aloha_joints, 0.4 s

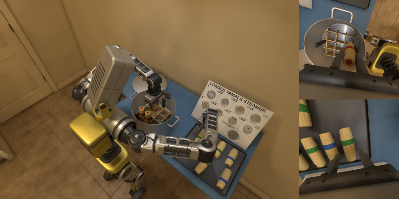R joints 96 62 -114 86 -86 71 21, 468 -388 77, 0 0 -100, -2 100 0, 58. L joints 119 -3 -92 94 119 -85 5, 298 -104 288, 0 0 -100, -100 0 0, 36. Torso joints 473. Base. Camera -181 -513 1109, 47 43 -77, 66 -75 -2
[2.086, -0.060, -1.599, 1.634, 2.081, -1.484, 0.095, 0.33, 1.672, 1.078, -1.984, 1.496, -1.494, 1.247, 0.372, 0.53, 0.473, 0.000, 0.000, 0.000]

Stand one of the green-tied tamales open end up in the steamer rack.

[2.041, -0.079, -1.653, 1.675, 2.014, -1.423, 0.140, 0.29, 1.625, 1.064, -1.989, 1.478, -1.505, 1.200, 0.374, 0.53, 0.473, 0.000, 0.000, 0.000]
